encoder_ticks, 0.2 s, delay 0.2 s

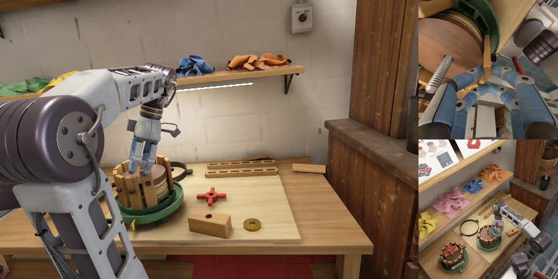R joints 5 -14 104 19 103 148, 537 53 192, -20 33 -92, -87 -49 1, 6, tips 18 -11 147, 18 11 147, -18 5 145, -18 -5 145. Torso joints 14. Base. Camera -54 -240 458, 94 14 -31, 11 -99 -11
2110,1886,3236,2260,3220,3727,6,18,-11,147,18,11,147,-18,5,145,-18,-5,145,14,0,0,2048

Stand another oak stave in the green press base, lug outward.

2112,1884,3259,2258,3200,3719,0,18,5,139,18,-13,135,-18,-14,135,-18,14,135,14,0,0,2048
